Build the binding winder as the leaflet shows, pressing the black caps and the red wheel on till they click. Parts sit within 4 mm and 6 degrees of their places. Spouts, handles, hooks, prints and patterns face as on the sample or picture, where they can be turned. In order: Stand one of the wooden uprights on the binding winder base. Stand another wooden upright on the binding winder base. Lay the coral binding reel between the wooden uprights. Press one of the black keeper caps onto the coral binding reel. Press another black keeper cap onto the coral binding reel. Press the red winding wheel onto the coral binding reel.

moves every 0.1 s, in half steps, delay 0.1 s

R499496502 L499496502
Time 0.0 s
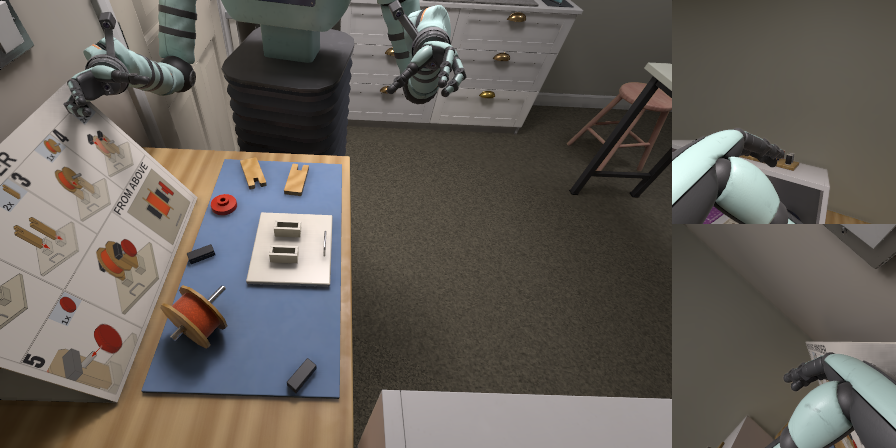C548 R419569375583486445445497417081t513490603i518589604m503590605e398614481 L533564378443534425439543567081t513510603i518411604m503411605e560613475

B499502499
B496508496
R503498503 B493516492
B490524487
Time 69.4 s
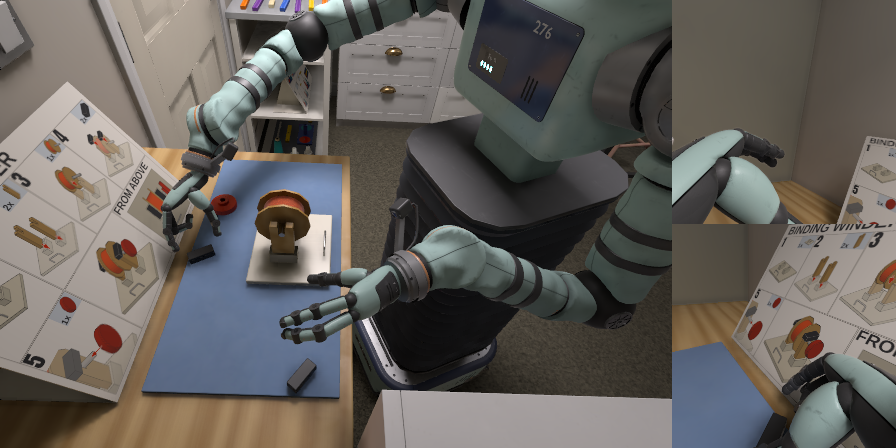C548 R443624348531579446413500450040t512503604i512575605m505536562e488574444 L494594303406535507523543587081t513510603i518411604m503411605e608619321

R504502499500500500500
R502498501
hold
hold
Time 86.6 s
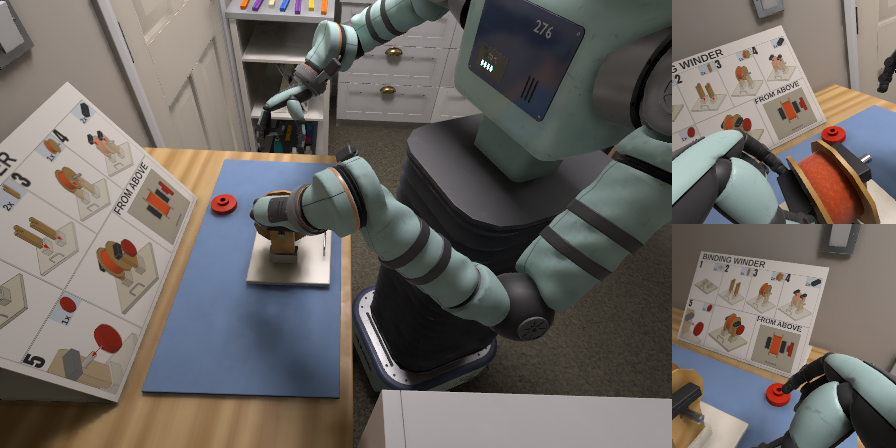C548 R478601389502579439400503501040t513503605i513575605m505537562e513590485 L481606344499589545600502498027t512489604i512437605m506462553e566606309

hold
L502500499t501479496i503520495
L502504499t502470492i504528491
L502506501t502469492i504529490
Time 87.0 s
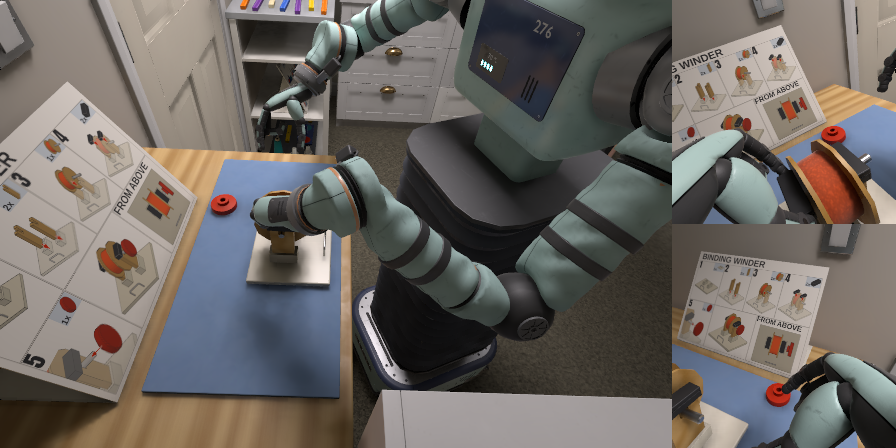C548 R478601389502579439400503501040t513503605i513575605m505537562e513590485 L481607344499589545600502498027t512489604i513437605m506462553e567606310

L502510501t502468492i504530490
L502514501
L502518501e508508512
L502518501
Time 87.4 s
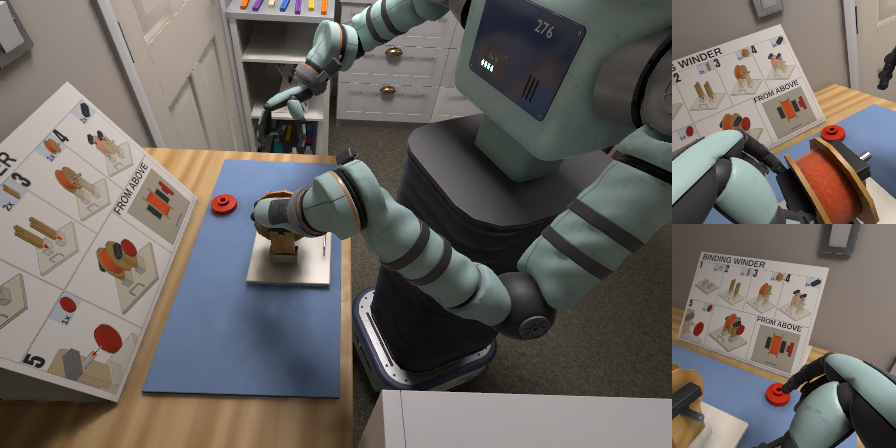C548 R478601389502579439400503501040t513503605i513575605m505537562e513590485 L481607345499589545600503498026t513488604i512437605m506462553e567607310

L504518501
Lt501469492
hold
hold
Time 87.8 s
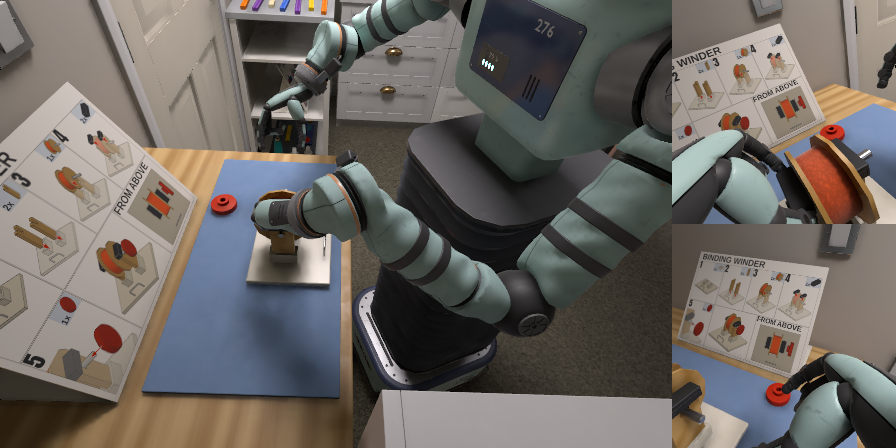C548 R478601389502579439400503501040t513503605i513575605m505537562e513590485 L481608345499589545600503498026t515488604i513437605m506462553e567607311

L504512499
L504506499
L503498497
L503492497
L503490497
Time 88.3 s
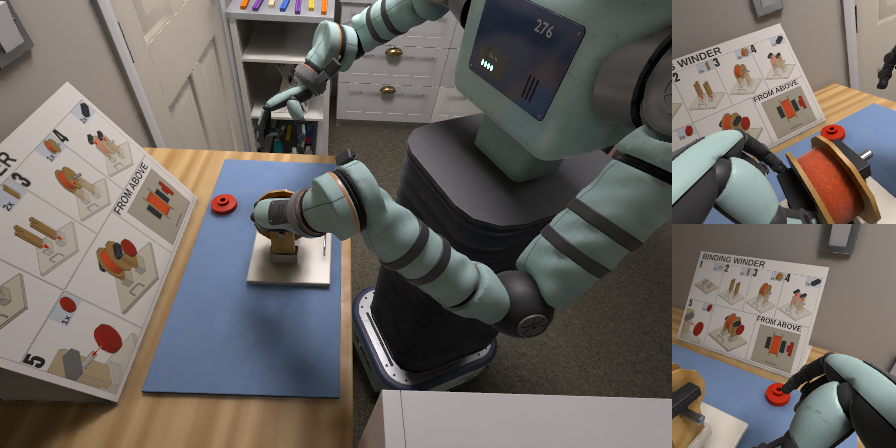C548 R478601389502579439400503501040t513503605i513575605m505537562e513590485 L481607344499589545600502498026t514488605i512437605m506462553e567607310

L504488499
hold
hold
Lt504469491
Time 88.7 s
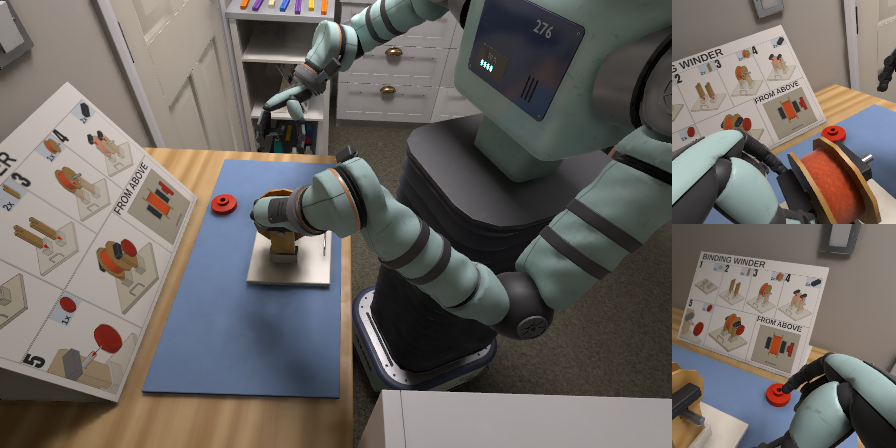C548 R478601388502579439400503501040t513503605i513575605m505537562e513590485 L482606344499589545600502498026t513488605i512437605m506462553e567606310

L502496499
hold
L502498501
L502502501
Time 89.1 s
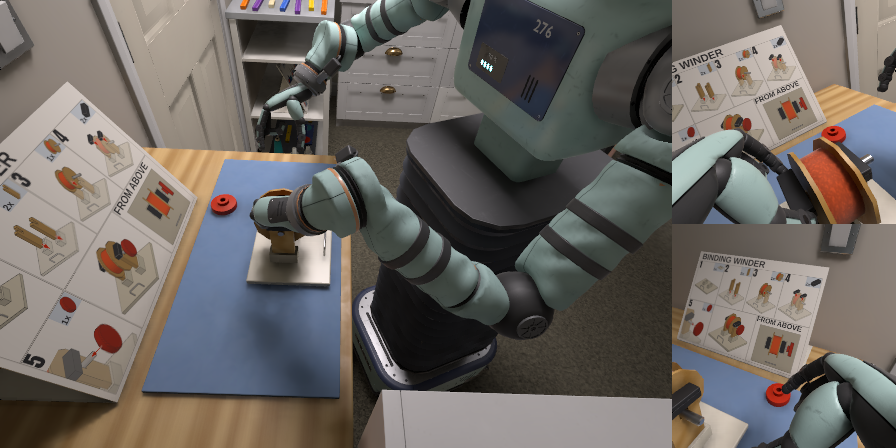C548 R478601389502579439400503501040t513503605i513575605m505537562e513590485 L481606344499589545600502498026t514488604i512437605m506462553e566606310

L503508503
L501512504
L501510504
L501510504e504500493
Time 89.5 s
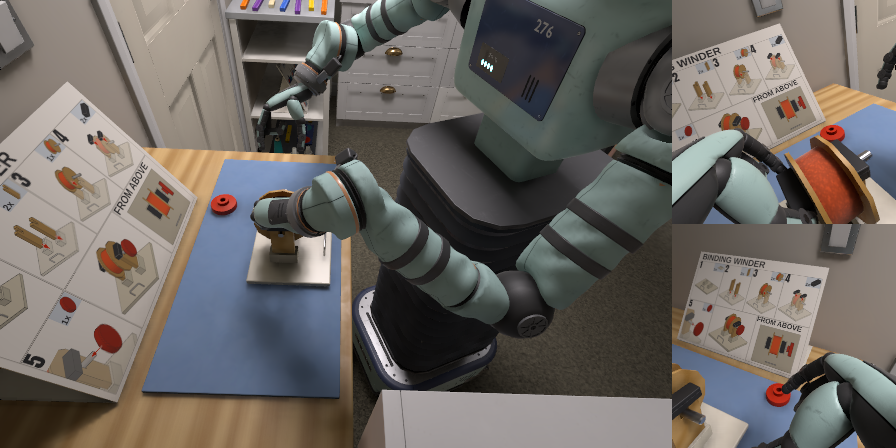C548 R478601389502579439400503501040t513503605i513575605m505537562e513590485 L481608345499589545600503498026t514488604i512436605m506462553e567607311

L501510502
hold
hold
L501504498
L501500496t501476495i503524494
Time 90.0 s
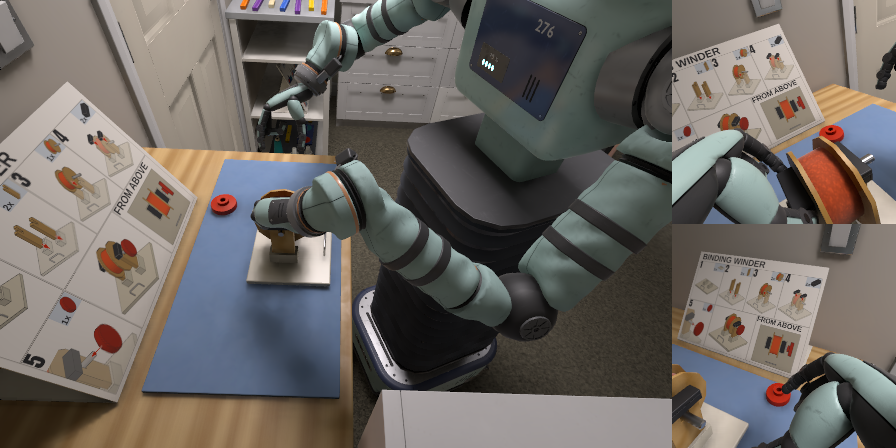C548 R478601389502579439400503501040t513503605i513575605m505537562e513590485 L481608345499589545600502497026t515488604i512437605m506462553e567606309

L501500496t500492499i501508499
Lt500501500i500499500
Lt500501500i500499500
Lt500501500i500498500
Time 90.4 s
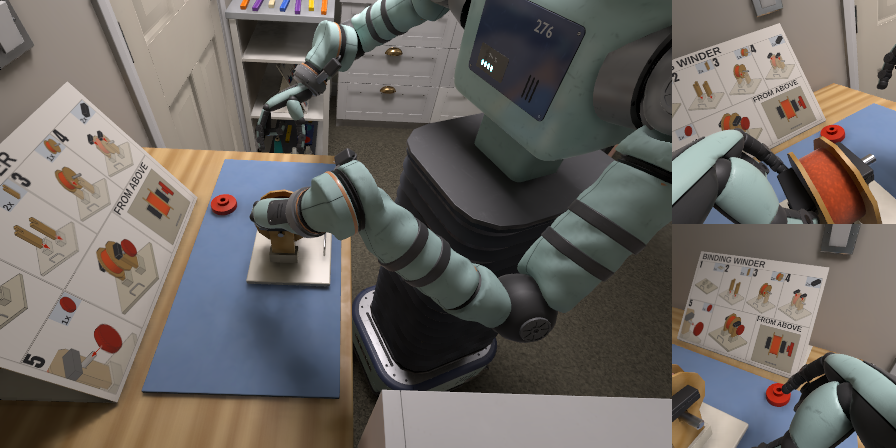C548 R478601388502579439400503501040t513503605i513575605m505537562e513590485 L481608345499589545600502498028t515490604i513436605m506462553e567606309

Lt500501500i500498500
Lt500505500i500494500m500500501
Lt498506500i500493500m500501505
Lt498504500i500495500m500502506
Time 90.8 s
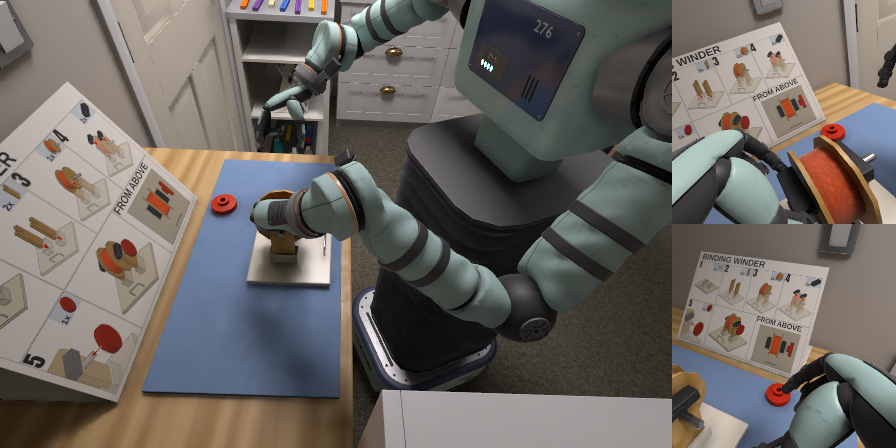C548 R478601388502579439400503501040t513503605i513575605m505537562e513590485 L481608345499589545600502498032t515492604i513433605m506462553e567606309

Lt498500500m500501506
Lt499501500i500497500m500500505
L503490497t499502500i500496500
L503482495
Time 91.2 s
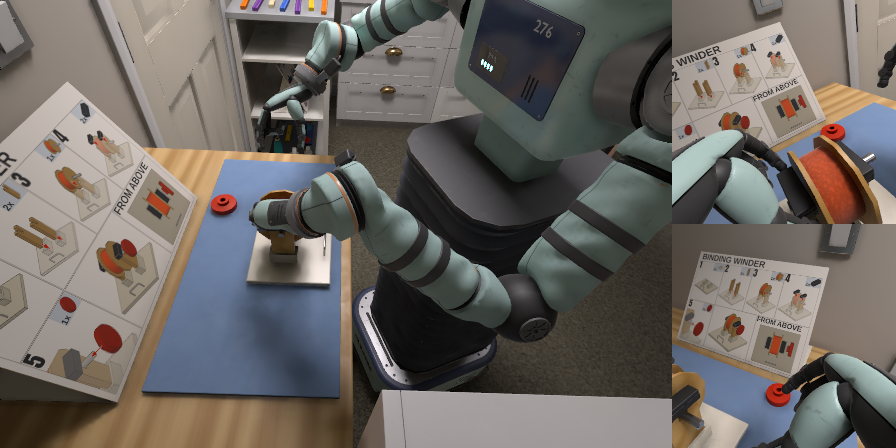C548 R478601389502579439400503501040t513503605i513575605m505537562e513590485 L481608345499589545600502498037t513495604i513427605m506464560e567606309

L502470491m500500501
L501462489
L502468491
L502478493
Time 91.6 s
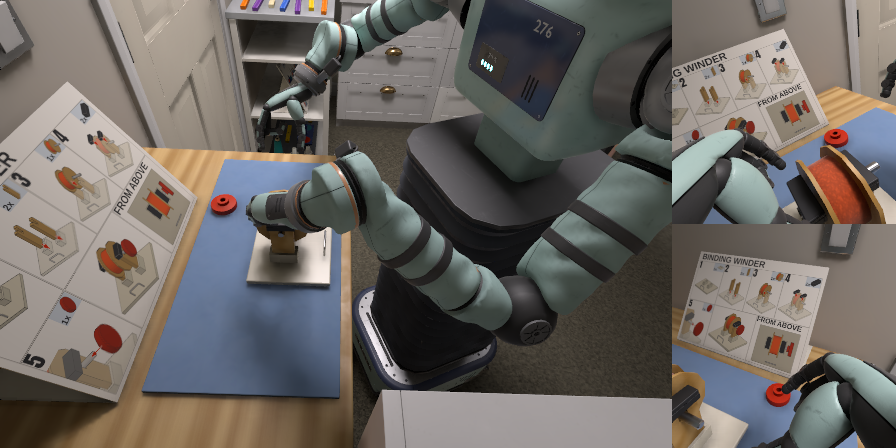C548 R478601389502579439400503501040t513503605i513575605m505537562e513590485 L481603343499589545600502498041t513498604i513424605m506464562e565604307

L503488497
hold
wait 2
Lt500501500i501498500m499500504
L502496499t500505500i503494500m499499518
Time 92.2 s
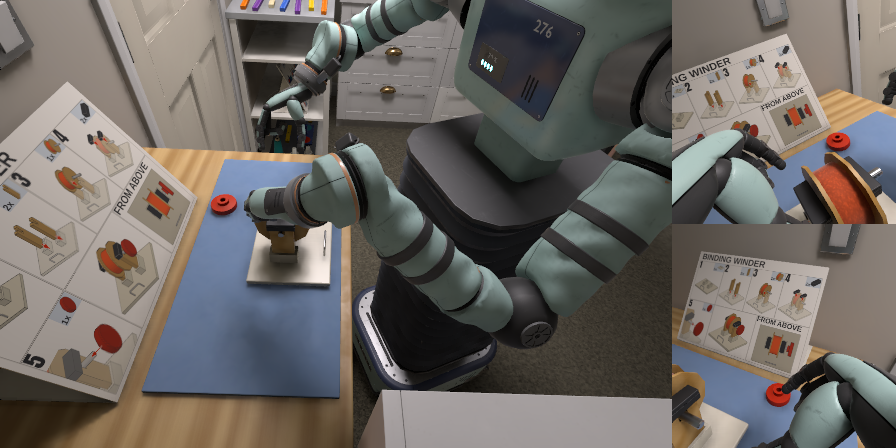C548 R478601389502579439400503501040t513503605i513575605m505537562e513590485 L481600342499589545600502498042t513498604i513424605m506464562e564603305

Lt500509500i505492500m498481536
Lt500511499i505491500m500453538
Li505495500m501454526
Li503495499m502463509
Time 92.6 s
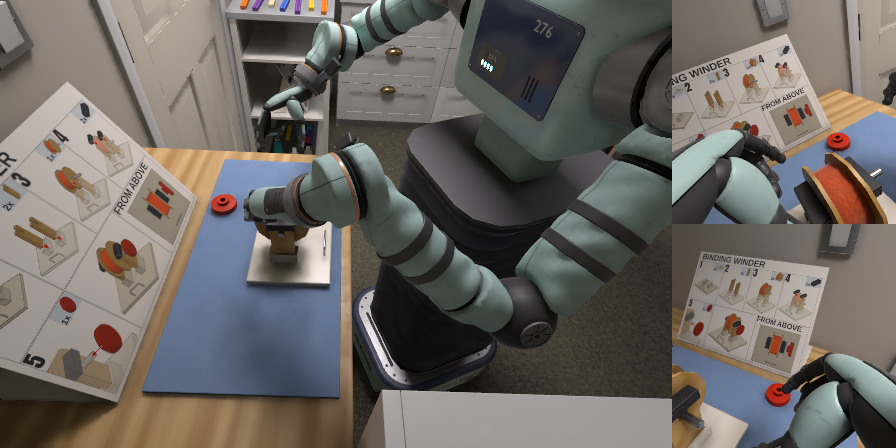C548 R478601388502579439400503501040t513503605i513575605m505537562e513590485 L481600342499589545600502498070t513508604i518414605m504437603e564603305

Lm501482500
hold
R502496501 L502496501500502500500t500498501i500503501m500502500
R503486510 L496492507497506497500t500493501i500509501m500510500
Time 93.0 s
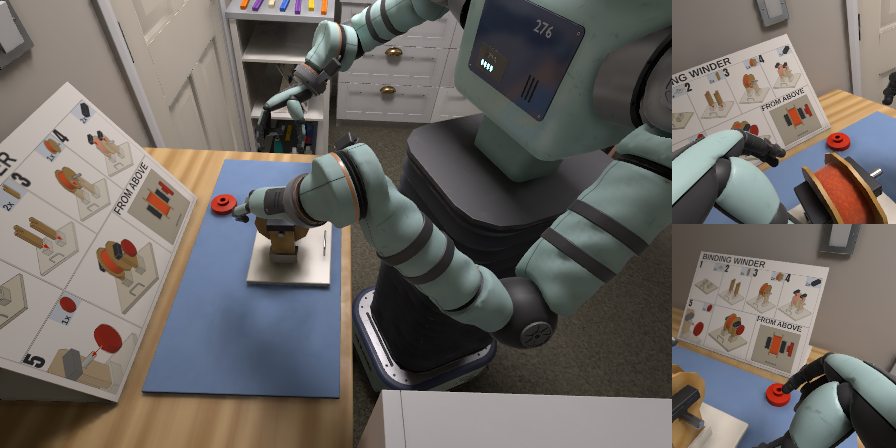C548 R478601388502579439400503501040t513503605i513575605m505537562e513590485 L481600342499589545600502498081t513510603i520411604m505411605e564603305

R504472520 L488486518491510492500t500492501m500505500
R502452537 L477476536484520486500t500492502i500502501m500502500
R501440554 L463468552476530480500t500501500i500499499m500501499
R503442553 L451470568469536480500t500499500i500502500m500504500
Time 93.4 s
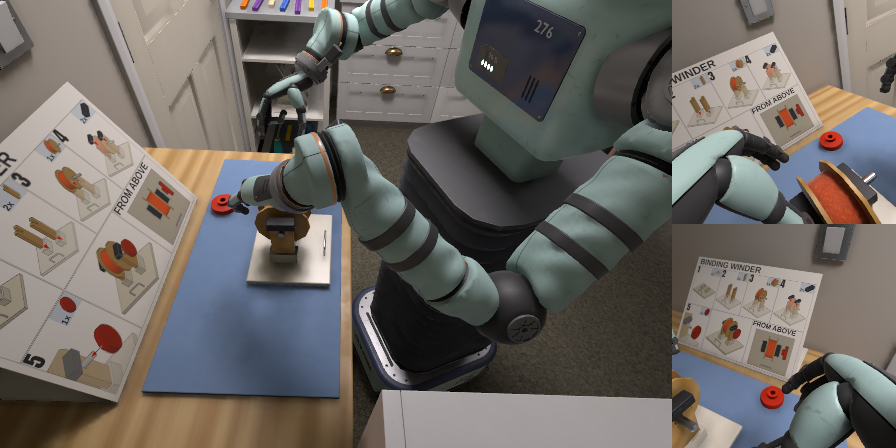C548 R478595393501579439400503501040t513503605i513575605m505537562e512585489 L478597346509592538599495489073t513503605i520419606m505417605e555597305

R503454545 L442480579466536483500i500502499e400396550
R503472524 L436502583471532492500i500502499e418400555
R504490507 L435526579476522503500t500498499e440418561
L438550568482510516500t500494501i500504501m500504500e467460566
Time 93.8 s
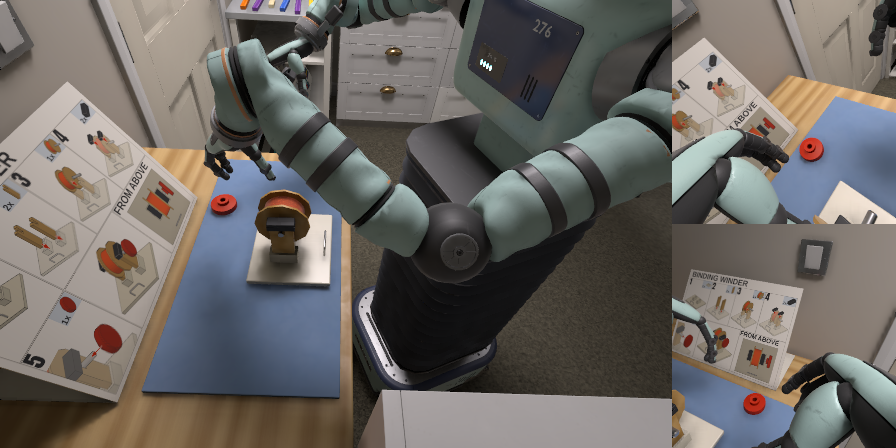C548 R478586403502579439400503501040t513503605i513575605m505537562e514575498 L466595362528595511591477467069t513502605i520420605m505421605e534575315

L444570558489500526500t501482501i500509501m500509499e489500562
L452582549494492531500t500500499i501500500m500499500
L460586541497488532500t500504499i500497499
L473578531499488527500e508522527
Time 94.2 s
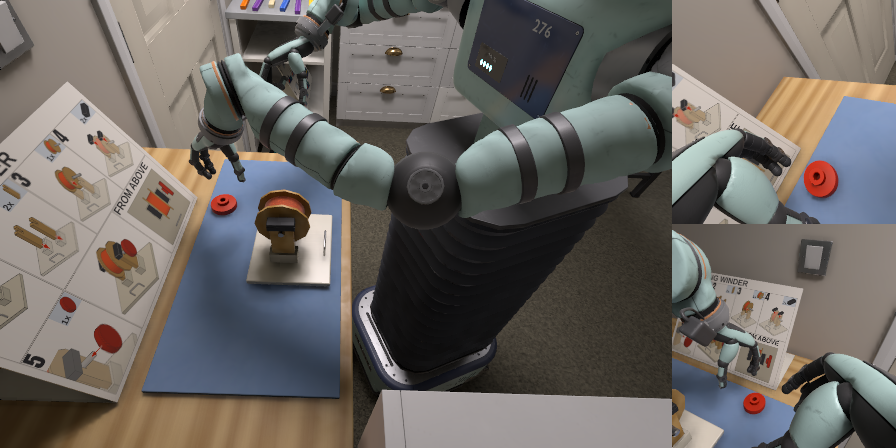C548 R478586403502579439400503501040t513503605i513575605m505537562e514575499 L452610375515599500593486467052t513491606i520427606m505427605e530571328

L485562519502492520500m500498500e503508512
L494538508501496512500e502502506
L501520502e501498504
hold
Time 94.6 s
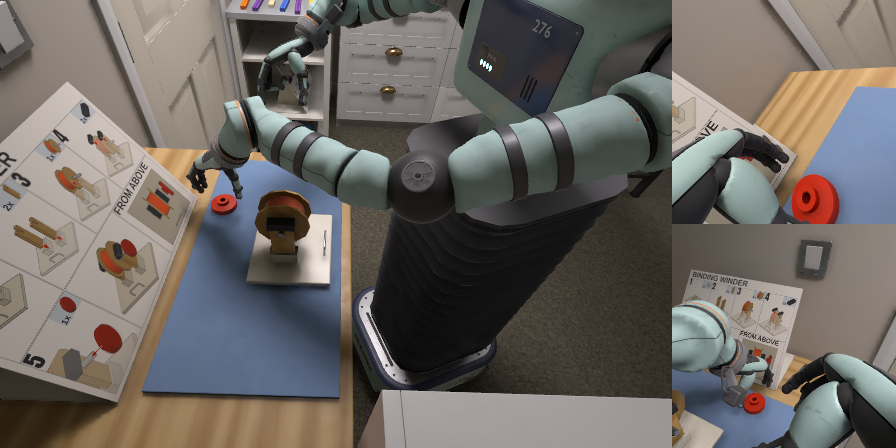C548 R478586403502579439400503501040t513503605i513575605m505537562e514575499 L447624380501600499596499473066t513499605i520421605m505421605e530573332

hold
hold
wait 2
R503498497
hold
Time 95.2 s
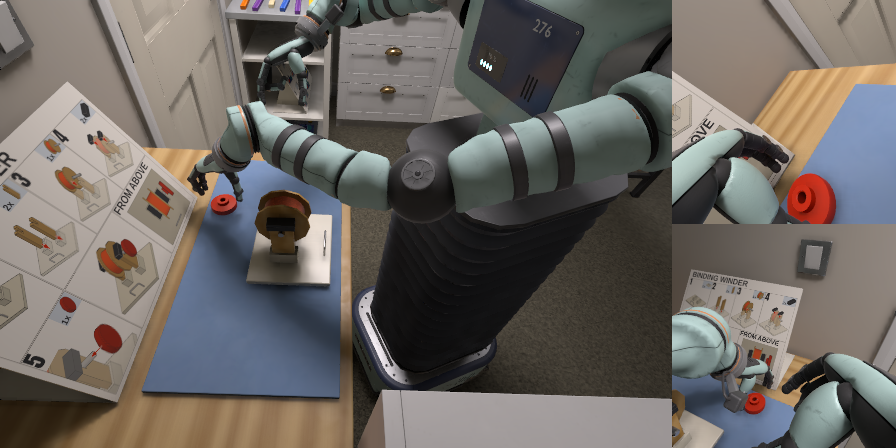C548 R478586403502579439400503501040t513503605i513575605m505537562e514575499 L447625380500600500596500473066t513500605i520421605m505421605e530573332

hold
hold
L504500499
L503506497
L503512497
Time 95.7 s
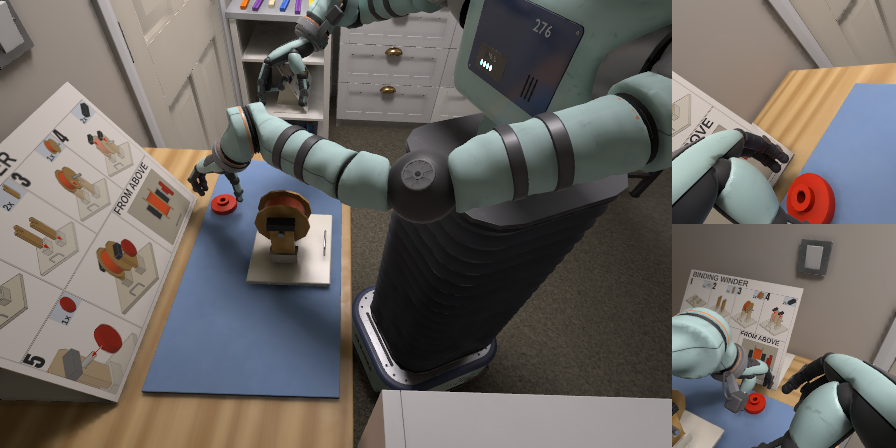C548 R478586402502579439400503501040t513503605i513575605m505537562e514575498 L447625380500600500596500473066t513500605i520421605m505421605e530573332

L503516497502498501500e499500502
L503518497e499496502
L503516497t500498500i500504501m500503500e498496507
L504510499t500496500i500507501m500505500e498496507
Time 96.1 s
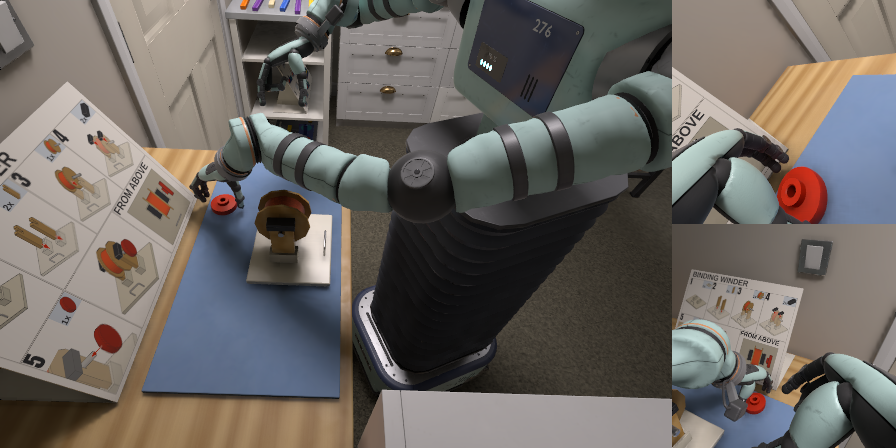C548 R478586402502579439400503501040t513503605i513575605m505537562e514575498 L447630379500600501597500474066t513500605i520421605m505421605e531574332

L504506499t500496500i500506500e497496505
Lt500496500m500505500
Lt500496500i500503500m500505500
Lt500496500i500505500m500505500
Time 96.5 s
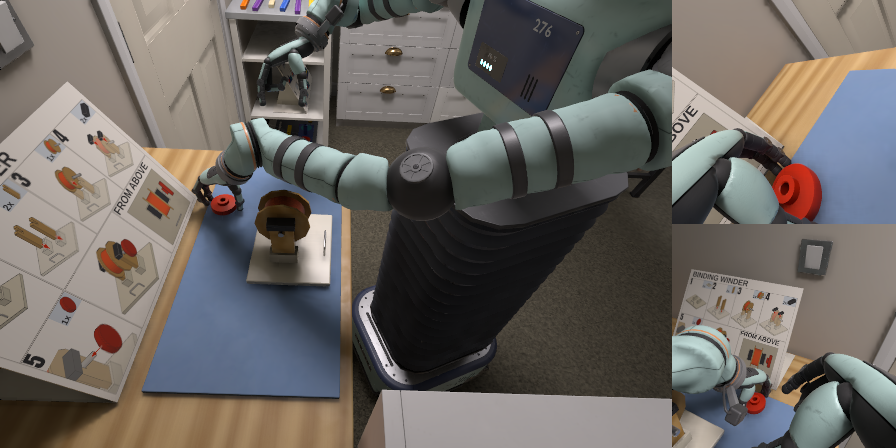C548 R478586402502579439400503501040t513503605i513575605m505537562e514575498 L447631379500600501597500474055t513495605i520428605m505428605e530573333

Lt500496500m500505500
Lt500496500i500505500m500505500
Lt500501500i500499500m500505500
Lt500496500i500502500m500502500
Lt501483498i500507499m500507498
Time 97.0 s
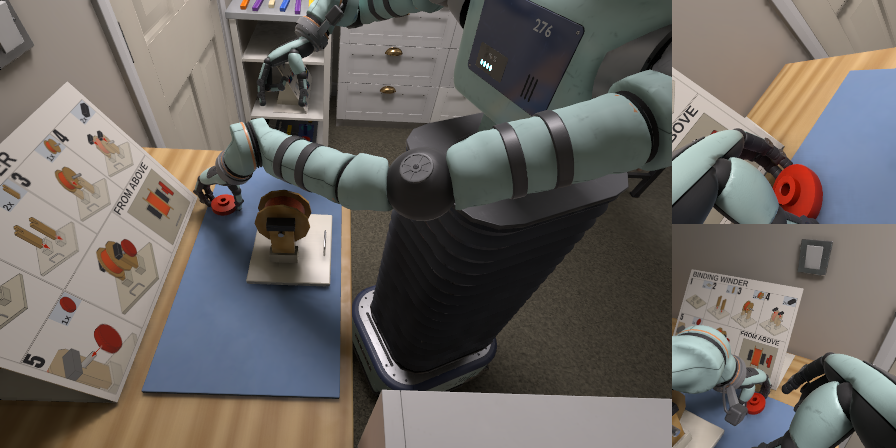C548 R478586402502579439400503501040t513503605i513575605m505537562e514575498 L447631379500600501597500474049t513494605i520431605m505433606e530573333

Lt502471495i499513498m500512497
Lt502469494i499515498m500514496
Lt502468492i498516497m500516495
Li498517497
Rt500499500i500501500m500500501
Rt500496500i502505500m499500510
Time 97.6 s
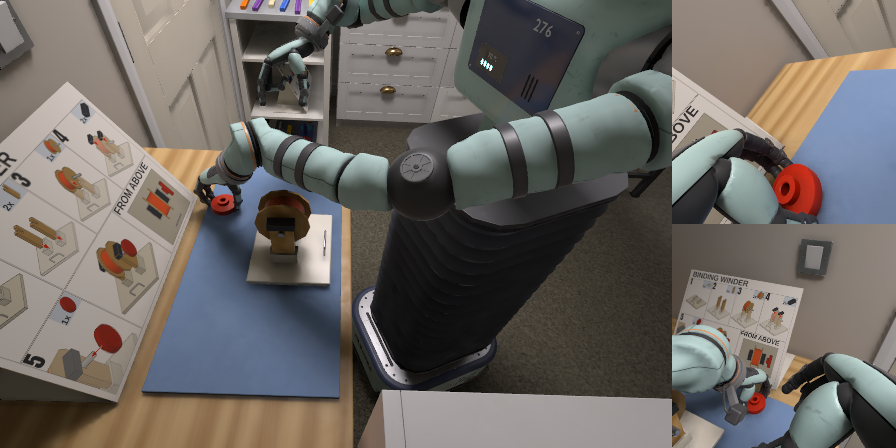C548 R478586402502579439400503501041t513503605i513576605m505537562e514575498 L447631379500600501597500474044t513490605i520433605m505433605e530573333

Rt500492500i504509500m499509527
Rt500489499i505511499m499533540
Rt500490499i505506500m501550533
Ri504505499m501539517
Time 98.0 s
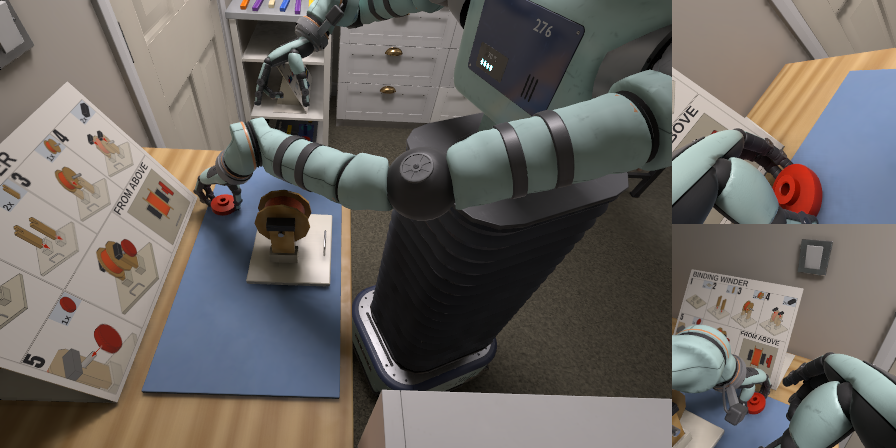C548 R478586402502579439400503501063t513494604i517586605m504552597e514575498 L447631379500600501597500474044t513490605i520433605m505433605e530573333

Rm501524502
Rm501511499
hold
Rm500504500
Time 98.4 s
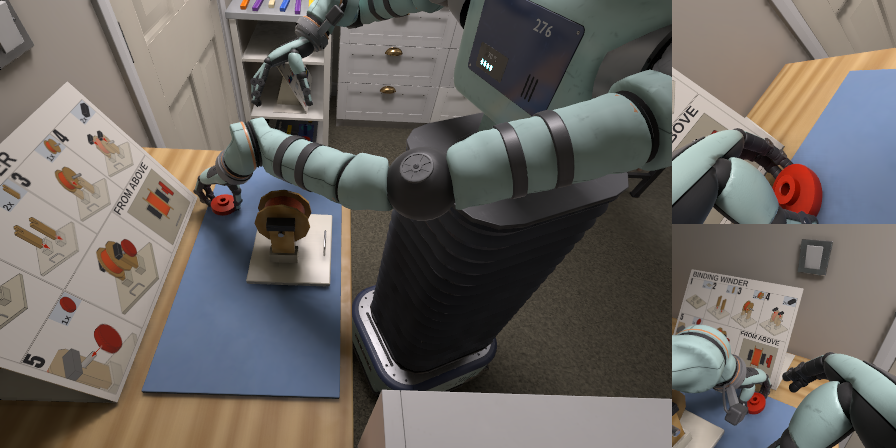C548 R478586402502579439400503501081t513490603i520589604m505587605e514575498 L447631379500600501597500474044t513490605i520433605m505433605e530573333

hold
hold
R504498499495502495500t500509501i500495501m500495500 L504488499
R508500498488504489500i500490501 L508476498502502501500
R513504496477506479500t500508501i500494501m500495500 L522456498513502502500
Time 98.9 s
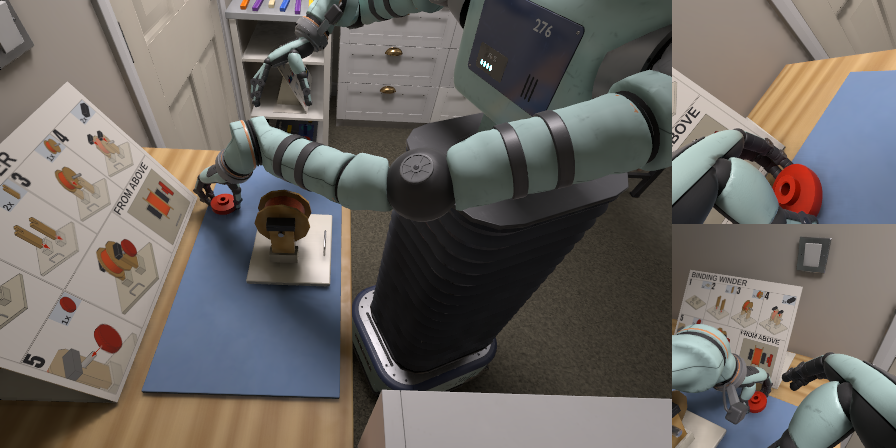C548 R479586402504576436400507502076t513496604i520584605m505586605e515576499 L447629379500600501596501474044t513490605i520433605m505433605e530573331

R517508495468508470500i500496500m500495500 L540438495525504501500
R521510494460510463500i500498500m500495500 L562426493540506503500
R523512493457510460500t500507500m500497500 L581420491553508504500
R523516493457510458500t500501500m500498500 L591422491561510503500
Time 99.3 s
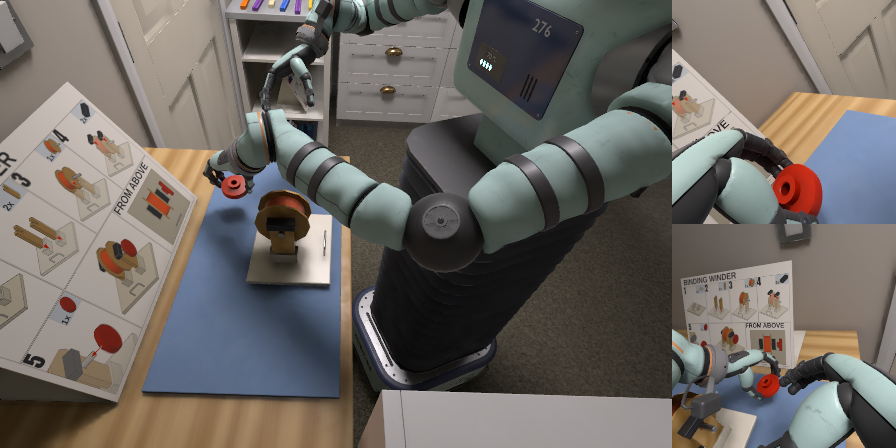C548 R483588401517552416406535503067t513500605i520579606m505580605e524582502 L459615379497596529595511471044t513490605i520433605m505433605e538578310

R523518493455512459500 L593428490563510503500
R525518493455512461500m500499500e564554492 L591436492563510503500
R525518493457512460500e565552488 L592442494563510503500e579542442
R525520493457510458500e565544486 L588450496561510503500e581540456
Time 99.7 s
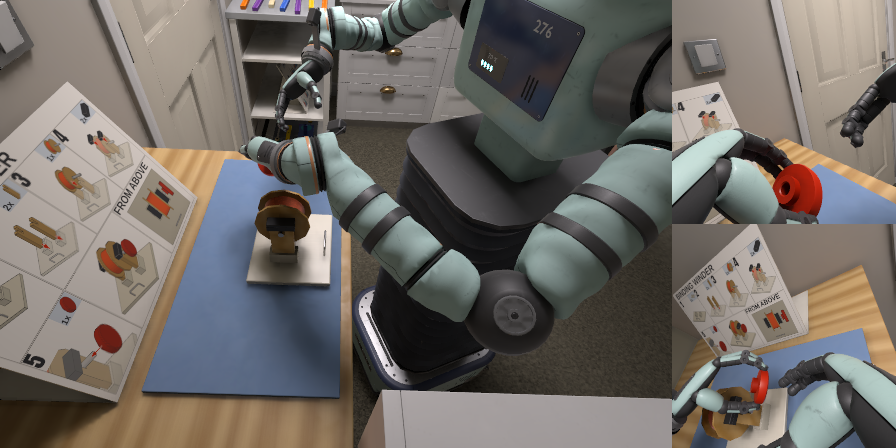C548 R487591399520520404419559496066t513500605i520579606m505580605e535590501 L477602379498576565593525473044t513490605i520433605m505433605e551586297

R525522493457510458500 L584458497557510502500
R526522490457512460500 L568468497549508503500
R497490497512496511500e480490504 L505496496502500499500
L505494496
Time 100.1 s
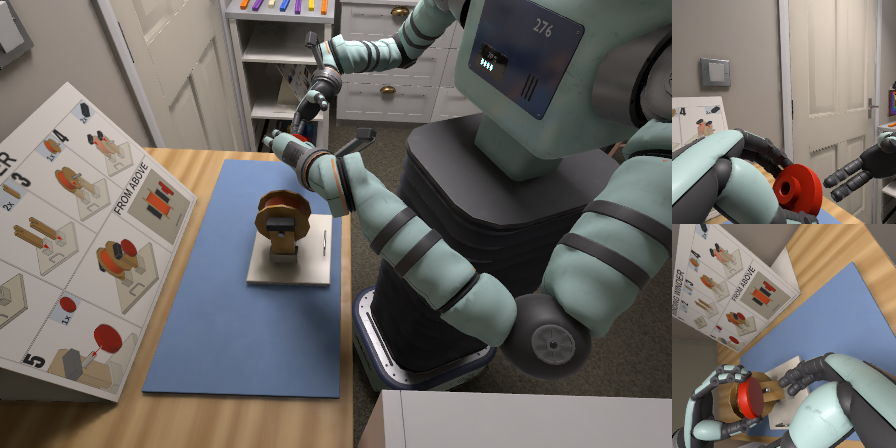C548 R491595398514488402437575482066t513500605i520579606m505580605e550600498 L485596380499562579592532476044t513490605i520433605m505433605e561591291

hold
hold
hold
R504496499 Le504508507
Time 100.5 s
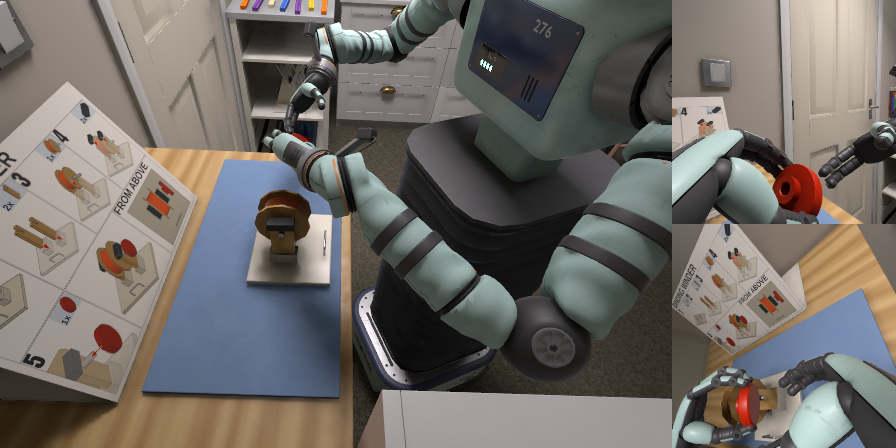C548 R489593398518501402429570488066t513500605i520579606m505580605e544596500 L485596380499562579592532476044t513490605i520433605m505433605e561591291

Le515534529
Le522556554
Le526562569
Le525558578
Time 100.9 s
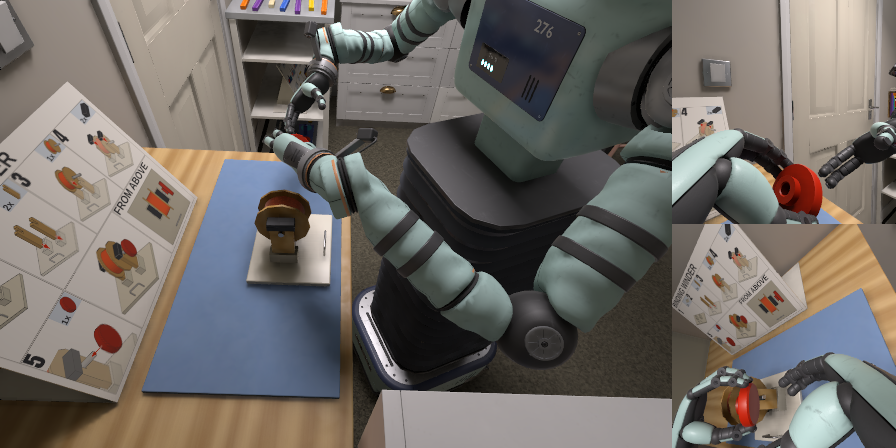C548 R489593398518501402429570488066t513500605i520579606m505580605e544596500 L485596379499562579592532476044t513490605i520433605m505433605e565602301

Le521548579
Le511528553
hold
hold
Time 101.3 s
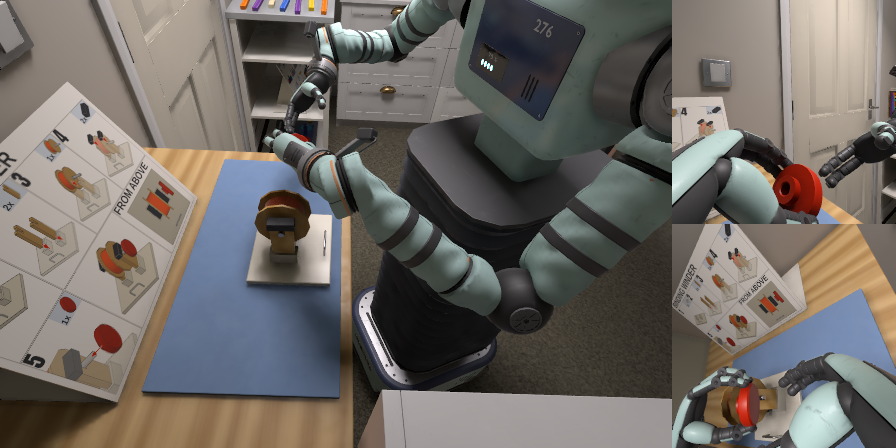C548 R489593399518501402429570488066t513500605i520579606m505580605e544596500 L485596380499561579592532476044t513490605i520433605m505433605e568608312

R501502496495500495500
R498508494487502491500
R498518492475502484500
R495528491462502476500
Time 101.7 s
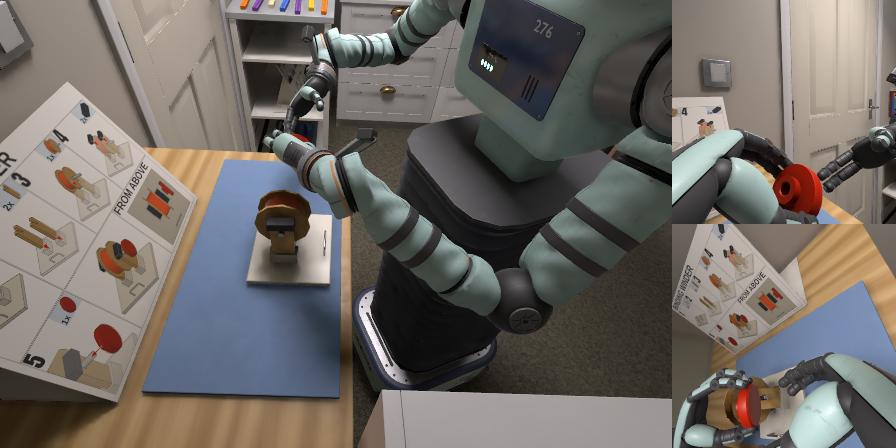C548 R489594398517493402433572483066t513500605i520579606m505580605e545597499 L485596380499562579592532476044t513490605i520433605m505433605e568608313

R493536490454502470500e542546457
R494542487451502468500e546554437
R495540483452502470500
R496532478457502473500
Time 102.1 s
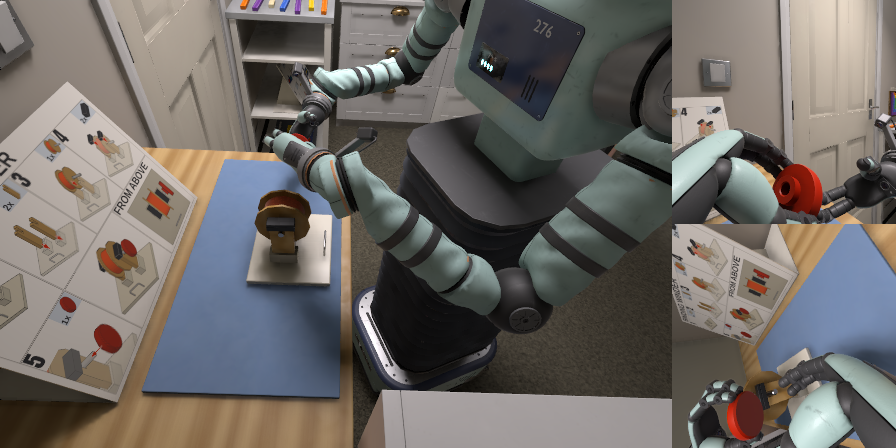C548 R487602396510456411450575457066t513500605i520579606m505580605e554607490 L485596380499562579592532476044t513490605i520433605m505433605e568608313

R497516474469502480500
R499500473480500487500
R502490477490500493500
R503486482
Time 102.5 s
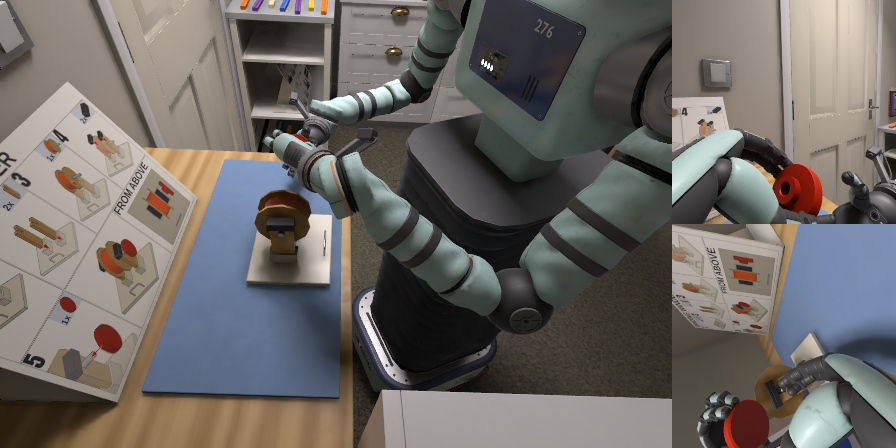C548 R485605390502437422460571442066t513500605i520579606m505580605e558614477 L485596379499562579592532476044t513490605i520433605m505433605e568608313

R504488491
hold
R502496499
hold
hold
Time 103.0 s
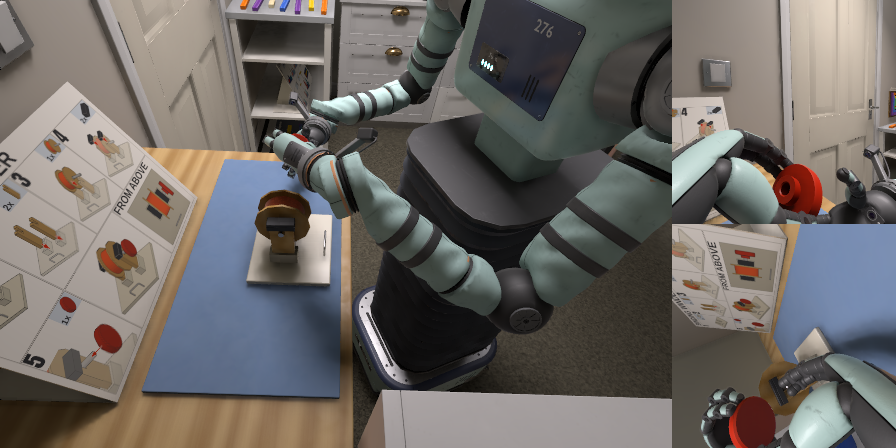C548 R486603389502437422460571442066t513500605i520579606m505580605e557614476 L485596380499562579592532476044t513490605i520433605m505433605e568608313

R501496496
R501492489
R501486483
R502482477500498500500
R502480477
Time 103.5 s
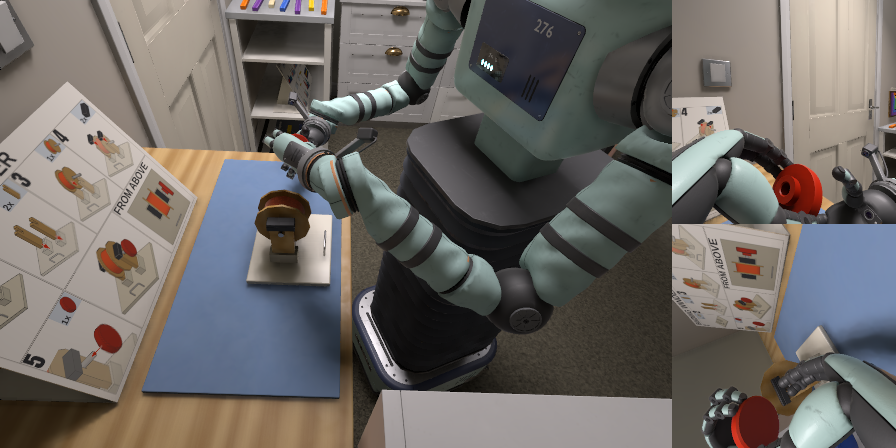C548 R485602387502437422460571442066t513500605i520579606m505580605e556614476 L485596380499562579592532476044t513490605i520433605m505433605e568608313

R503480480t500503500i500498500m500497500
R504484484t500505500i500496500m500495500
R504490491m500495500
R503494495t500505500i500496500m500495500
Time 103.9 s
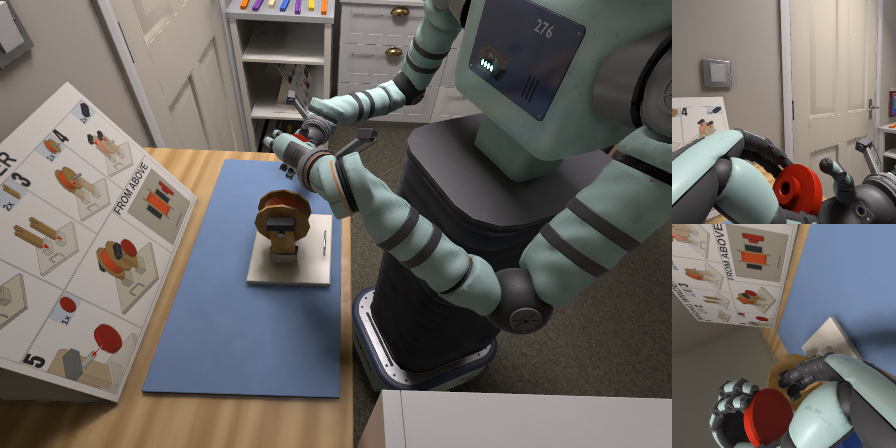C548 R485599382502437423461571441062t513502605i520577606m505577605e553614475 L485596379499562579592532476044t513490605i520433605m505433605e568608313

Rt499504500i500496500m500495500 Lt501469492m500516496
Rt499504500i500496500m500495500
Rt500504500i500496500m500495500
Rt500504500i500496500m500495500
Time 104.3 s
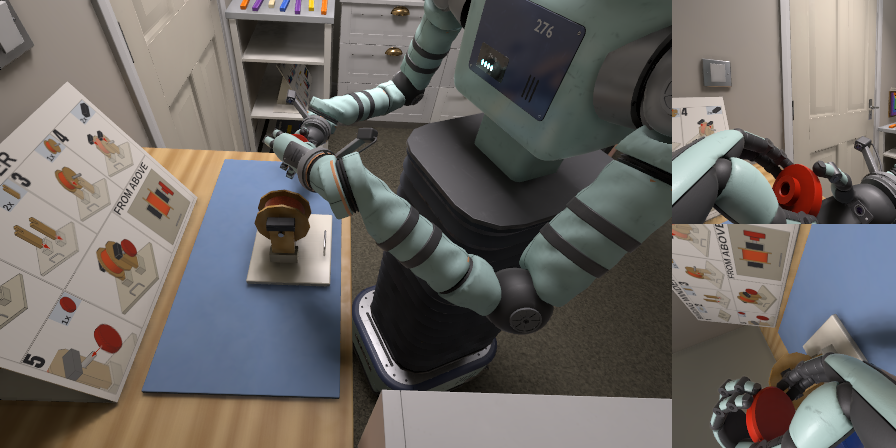C548 R485598382502437422461571441051t513507605i520572606m505571605e552614475 L485596379499562579592532476044t513490604i520433605m505433605e568608313

Rt500499500i500496500m501500500
Ri500499500
Rt501511499i500496499m500495499
Rt501523497i499490499m499489498
Rt502532493i499485498m499485496
Rt502530493 Lt501476495i499512498m500512497
Rt503531493i499484498m500483496 Lt500492499i500504499m500504499
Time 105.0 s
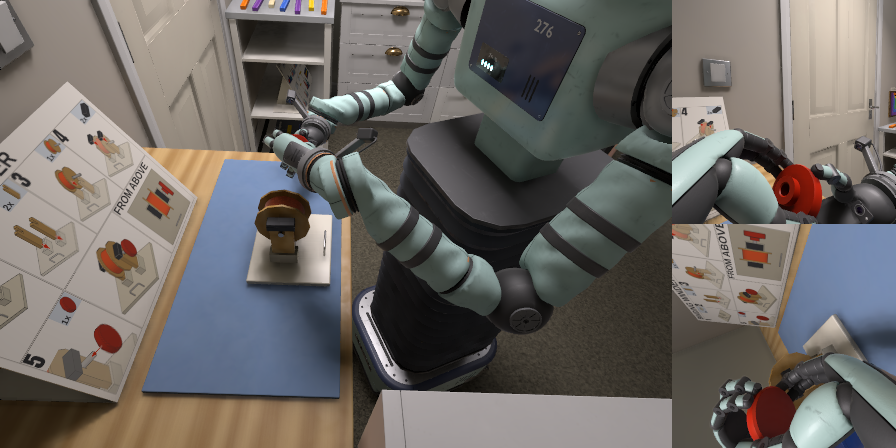C548 R485598382502437422461571441045t512510604i520568605m505568605e552614475 L485596379499562579592532476044t512490604i520434605m506433605e568608313

Rt503531492 Lt500501500i500499500m500499500
Lt500501500i500498500m500498500
Lt500501500i500498500m500498500
Lt500501500i500498500m500498500
Lt500505500i500495500m500495500
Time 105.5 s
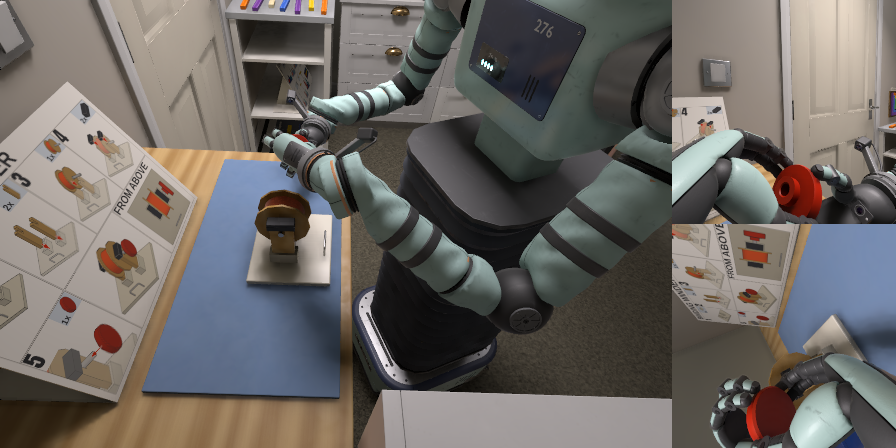C548 R486598382502437422461571441045t512510605i521568605m506568605e552614475 L485596380499562579592532476050t512493604i520431605m505431605e568608313

Lt500507500i500493500m500493500
Lt500504500i500495500m500495500
hold
R502498501 Lt500501500i500497500m500497500
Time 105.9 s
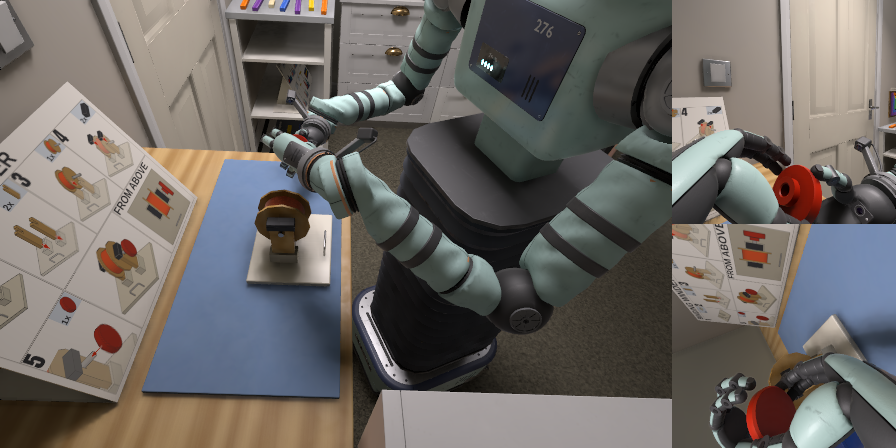C548 R486598382502437422461571441045t513511605i521568606m506568605e552614475 L485596379499562579592532476061t512498604i520425605m506425605e568608313

R502502506 L502492493t500503500i500496500m500496500
R501506512501502502500 L502486485
R501512516505504509500 L503480468502494499500
R499518517509506518500 L503476451504484499500
